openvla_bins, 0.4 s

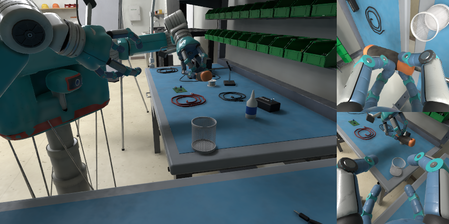R -91 -119 501, 59 6 81, 54 71 -44, 63, tips 0 -38 123, 38 0 123, 0 38 123, -38 0 123. L 97 -126 699, 33 87 -36, -64 49 59, 12, tips 0 20 121, 4 0 113, 0 -5 113, -23 0 123. Camera 411, -4 -92 -39

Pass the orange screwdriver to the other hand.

140 127 134 134 115 147 129 128 128 128 128 128 128 128 128 128 128 128 128 92 126 103 125 183 131 0 128 128 128 128 128 128 128 128 128 128 127 128
